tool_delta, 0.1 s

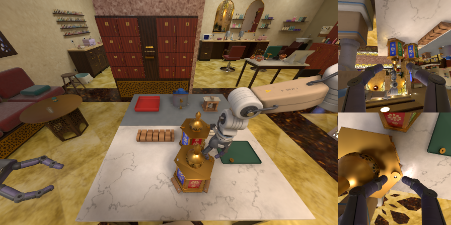R 203 491 281, -6 100 0, 99 5 13, 29, tips 0 -23 146, 0 23 146. L -366 381 149, 79 57 22, -26 0 97, 49, tips 0 33 146, 0 -32 147. Base. Camera 701, 0 63 78, 100 0 0

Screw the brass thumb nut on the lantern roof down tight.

R500501508501502452501t500500500i500501500 L500500500500500500501t500500500i500499500 B500500500
